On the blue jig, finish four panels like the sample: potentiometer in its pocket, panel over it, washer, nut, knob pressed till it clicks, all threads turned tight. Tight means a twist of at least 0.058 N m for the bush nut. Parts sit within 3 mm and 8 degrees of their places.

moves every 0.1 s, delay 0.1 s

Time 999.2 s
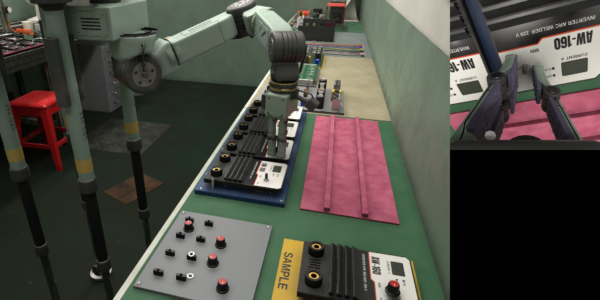C526 R534602455500600500528500596017e515536543

R500502503500440500500e498498503
R499502503500439500500e499501503
R497502502500440500500e499500502
R498502502500448500500
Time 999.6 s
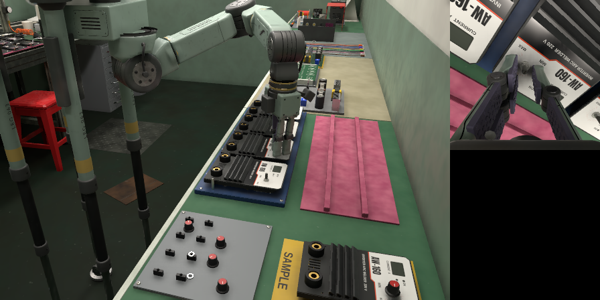C526 R534602456500600500445500583017e515536545

R499502501500471500500
R499502499500491500492
R499502499
hold
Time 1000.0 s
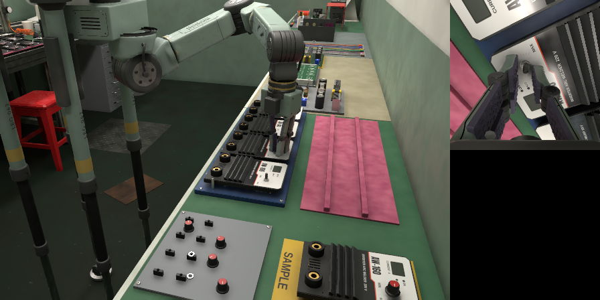C526 R533602457500600500425500566011e514534544

hold
R500501499500509500500
R501501498500532500500
R501501497500552500500
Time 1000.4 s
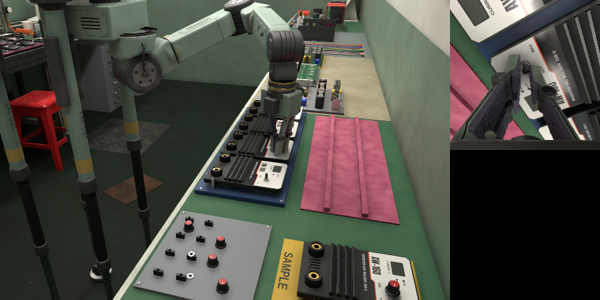C526 R534602456500600500438500578010e514536545

R501501497500561500500e508522499
R501501497500561500500
R500502496500562500500
R499502497500562500500
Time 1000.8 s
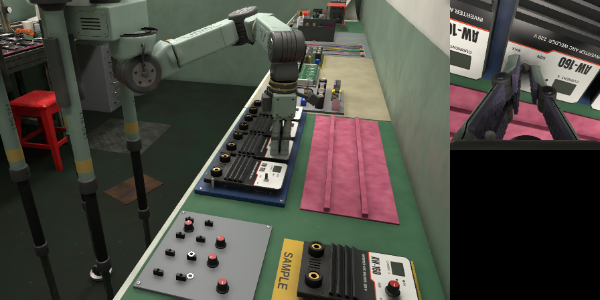C526 R534602455500600500520500598010e517543544

R499501497500562500500
R498501498500562500500
R498501498500561500500
R497502499500562500500e504517499
